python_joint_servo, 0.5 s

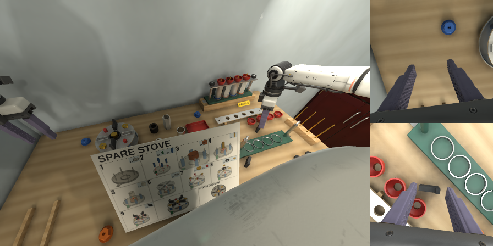R joints 104 79 -121 84 -91 83 -27, 367 -574 893, -18 -11 -98, -52 86 0, 55. L joints 100 34 -114 48 109 -82 4, 612 361 976, 0 0 -100, -12 -99 0, 60. Torso joints 402. Base. Head -24 49. Camera 141 -32 1369, 60 -27 -75, -41 -91 0
right.servo_j([1.807, 1.381, -2.116, 1.459, -1.586, 1.454, -0.470])
right.gripper.move(0.055)
left.servo_j([1.753, 0.591, -1.991, 0.839, 1.894, -1.438, 0.073])
left.gripper.move(0.060)
torso.move(0.402)
base.move(0.000, 0.000, 0.000)
head.move(-0.418, 0.849)

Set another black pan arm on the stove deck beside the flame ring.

right.servo_j([1.708, 1.341, -2.135, 1.417, -1.572, 1.332, -0.464])
